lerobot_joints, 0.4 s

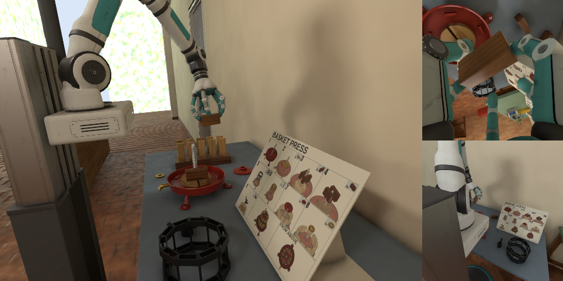R joints -36 21 116 -27 53 128, 469 183 302, 11 -37 -92, 25 -89 39, 85, tips 0 -53 147, 48 -16 147, 29 39 146, -29 40 147, -49 -15 147. Torso joints 785. Base. Camera 257 -853 470, 19 95 -26, 97 -21 -7
{"j1.pos": -35.8, "j2.pos": 21.5, "j3.pos": 115.9, "j4.pos": -27.0, "j5.pos": 53.4, "j6.pos": 128.5, "grip.pos": 54, "thumb_x.pos": 0.0, "thumb_y.pos": -53.3, "thumb_z.pos": 146.8, "index_x.pos": 48.0, "index_y.pos": -15.7, "index_z.pos": 147.1, "middle_x.pos": 28.9, "middle_y.pos": 39.4, "middle_z.pos": 146.5, "ring_x.pos": -28.8, "ring_y.pos": 40.1, "ring_z.pos": 146.6, "little_x.pos": -49.0, "little_y.pos": -14.7, "little_z.pos": 147.2, "t1.pos": 785.4, "forward.pos": 0.0, "left.pos": 0.0, "turn_left.pos": 0.0}

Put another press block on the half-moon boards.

{"j1.pos": -36.7, "j2.pos": 22.0, "j3.pos": 127.8, "j4.pos": -26.1, "j5.pos": 46.8, "j6.pos": 145.0, "grip.pos": 54, "thumb_x.pos": 0.0, "thumb_y.pos": -53.2, "thumb_z.pos": 146.8, "index_x.pos": 34.3, "index_y.pos": -14.6, "index_z.pos": 144.3, "middle_x.pos": 28.9, "middle_y.pos": 39.2, "middle_z.pos": 147.0, "ring_x.pos": -29.4, "ring_y.pos": 40.1, "ring_z.pos": 146.9, "little_x.pos": -35.2, "little_y.pos": -13.8, "little_z.pos": 144.6, "t1.pos": 785.3, "forward.pos": 0.0, "left.pos": 0.0, "turn_left.pos": 0.0}
